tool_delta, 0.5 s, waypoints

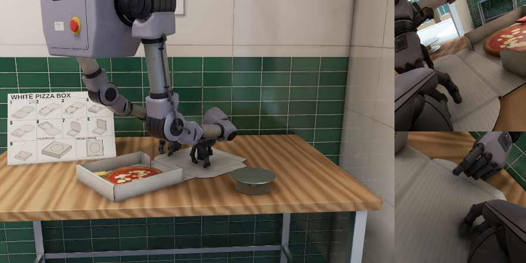R 18 506 1453, 4 99 -9, -43 10 90, 31, tips 16 13 111, 24 75 107, 5 44 74, -11 40 66, -27 38 60. L -129 497 1569, -14 96 -24, -59 12 80, 38, tips 14 -8 113, 24 -79 112, 5 -43 74, -11 -40 66, -27 -38 60. Base. Camera 506, 0 24 97, 100 0 0

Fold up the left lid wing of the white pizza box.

R507497518505500500516t500500500i503532505m500500500r500500500l500499500 L503486495502500501485t497485494i500500500m500500500r500500501l500500501 B500500500
